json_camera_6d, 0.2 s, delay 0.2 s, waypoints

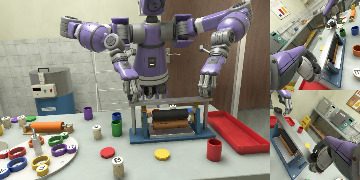R -11 25 691, 5 96 28, 44 23 -87, 44, tips 15 17 124, 24 76 125, 6 76 125, -10 41 66. L 282 7 701, 5 96 28, 63 -25 73, 44, tips 15 -17 125, 23 -76 125, 6 -76 125, -10 -40 66. Base. Camera 1190, -5 -96 -28
{"right": {"position": [-0.011, 0.025, 0.691], "rotation": [0.899, -0.169, 0.405, 0.435, 0.230, -0.870], "gripper": 0.044, "thumb": [0.015, 0.017, 0.124], "index": [0.024, 0.076, 0.125], "middle": [0.006, 0.076, 0.125], "ring": [-0.010, 0.041, 0.066]}, "left": {"position": [0.282, 0.007, 0.701], "rotation": [-0.772, -0.139, 0.621, 0.634, -0.247, 0.733], "gripper": 0.044, "thumb": [0.015, -0.017, 0.125], "index": [0.023, -0.076, 0.125], "middle": [0.006, -0.076, 0.125], "ring": [-0.010, -0.040, 0.066]}, "base": [0.000, 0.000, 0.000]}

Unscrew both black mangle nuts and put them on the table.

{"right": {"position": [-0.010, 0.025, 0.690], "rotation": [0.987, -0.096, 0.132, 0.153, 0.270, -0.951], "gripper": 0.043, "thumb": [0.015, 0.017, 0.124], "index": [0.024, 0.076, 0.125], "middle": [0.006, 0.076, 0.125], "ring": [-0.010, 0.040, 0.066]}, "left": {"position": [0.283, 0.007, 0.702], "rotation": [-0.556, -0.205, 0.805, 0.829, -0.199, 0.522], "gripper": 0.044, "thumb": [0.014, -0.017, 0.125], "index": [0.023, -0.077, 0.125], "middle": [0.006, -0.077, 0.125], "ring": [-0.010, -0.040, 0.065]}, "base": [0.000, 0.000, 0.000]}
